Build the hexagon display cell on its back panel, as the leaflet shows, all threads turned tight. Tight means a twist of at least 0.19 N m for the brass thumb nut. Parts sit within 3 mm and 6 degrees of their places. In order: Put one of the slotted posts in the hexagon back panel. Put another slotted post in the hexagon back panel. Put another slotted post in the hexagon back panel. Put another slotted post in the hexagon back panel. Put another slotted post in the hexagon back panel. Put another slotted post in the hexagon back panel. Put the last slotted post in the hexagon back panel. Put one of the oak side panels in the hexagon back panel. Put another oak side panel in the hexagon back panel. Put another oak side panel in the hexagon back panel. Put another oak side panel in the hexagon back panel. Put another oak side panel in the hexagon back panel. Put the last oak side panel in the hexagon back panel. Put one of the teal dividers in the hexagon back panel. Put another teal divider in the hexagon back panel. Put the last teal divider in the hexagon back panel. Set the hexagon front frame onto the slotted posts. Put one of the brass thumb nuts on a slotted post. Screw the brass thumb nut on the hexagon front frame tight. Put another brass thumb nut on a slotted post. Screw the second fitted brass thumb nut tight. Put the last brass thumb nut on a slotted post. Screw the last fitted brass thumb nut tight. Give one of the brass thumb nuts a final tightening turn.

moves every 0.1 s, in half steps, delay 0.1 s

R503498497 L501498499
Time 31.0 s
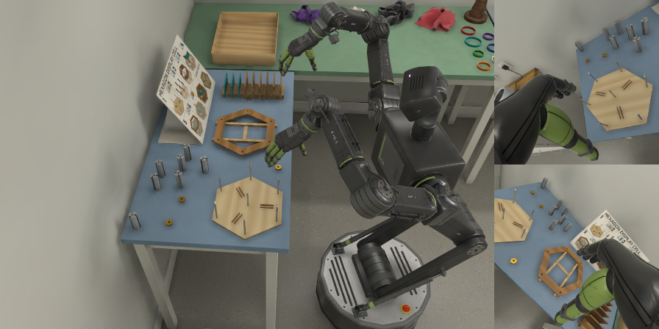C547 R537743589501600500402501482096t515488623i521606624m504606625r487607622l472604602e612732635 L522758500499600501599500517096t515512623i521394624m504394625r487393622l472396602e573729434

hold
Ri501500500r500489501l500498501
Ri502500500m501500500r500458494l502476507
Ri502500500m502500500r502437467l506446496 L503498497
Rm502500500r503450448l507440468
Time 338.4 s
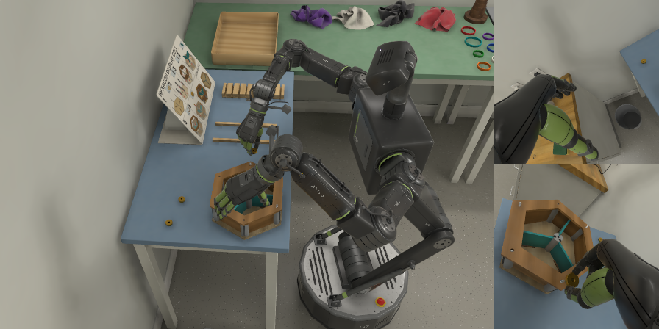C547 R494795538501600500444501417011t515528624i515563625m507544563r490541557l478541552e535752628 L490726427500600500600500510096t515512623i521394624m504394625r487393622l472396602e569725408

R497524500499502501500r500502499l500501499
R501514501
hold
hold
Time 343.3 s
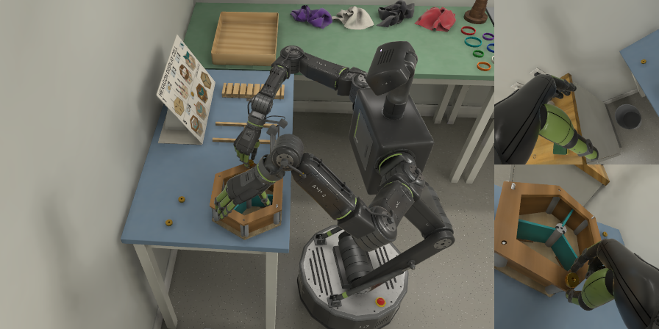C547 R492807537501600500443500418015t506525625i525565625m507545569r490542562l478541555e535758628 L490725428500600500600500510096t515512623i521394624m504394625r487393622l472396602e569725408

Rt500510499i501491498
Rt509514498i494486496
Rt512515498i491484495
Rt514509499i493488496
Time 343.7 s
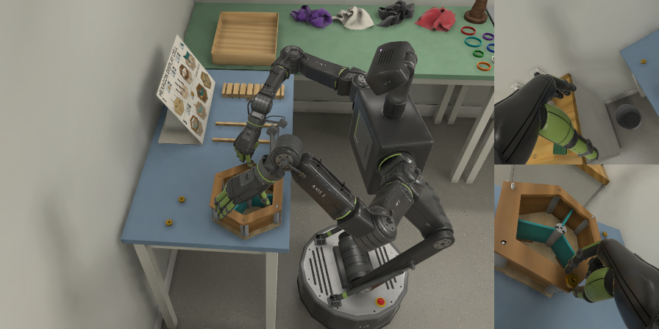C547 R492807537501600500443500418002t502534624i530557625m507545569r490542562l478541555e535758628 L490725428500600500600500510096t515512623i521394624m504394625r487393622l472396602e569725408

hold
Rt514511498i494488495
Rt513512497i493487494
Rt513513496
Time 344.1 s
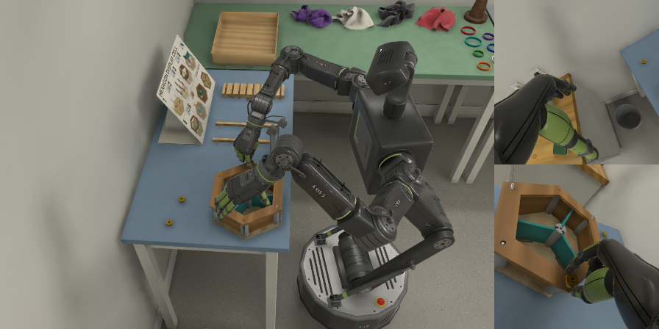C547 R492807537501600500443500418006t505531625i526559626m507545569r490542562l478541555e534758628 L490725428500600500600500510096t515512623i521394624m504394625r487393622l472396602e569725408

Rt513515495i494486493
Rt512516495
Rt511517495i496484494
Ri498484494
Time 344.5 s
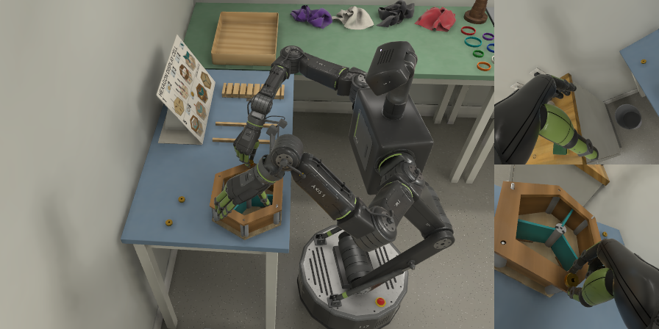C547 R492807537501600500443500418010t512528625i519562625m507545569r490542562l478541555e534758628 L490725428500600500600500510096t515512623i521394624m504394625r487393622l472396602e569725408

Rt503499499i497501500
Rt501496499i499504500
Ri501504500
Rt496498500i505502500
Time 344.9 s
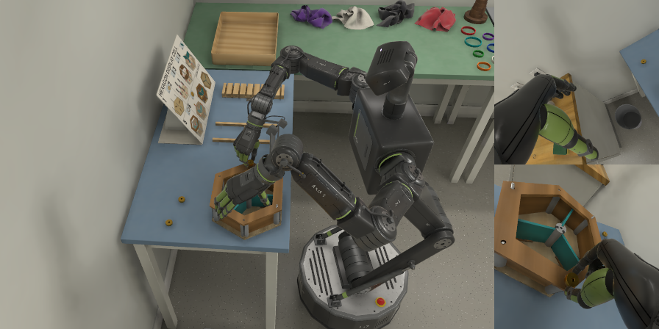C547 R492807537501600500443500418014t515526625i515565625m507545569r490542562l478541555e535758628 L490725428500600500600500510096t515512623i521394624m504394625r487393622l472396602e569725408

Rt489501500i510499500
Rt485505500i513495500
R501500501t487507500i511493500
Rt496509500i504492499
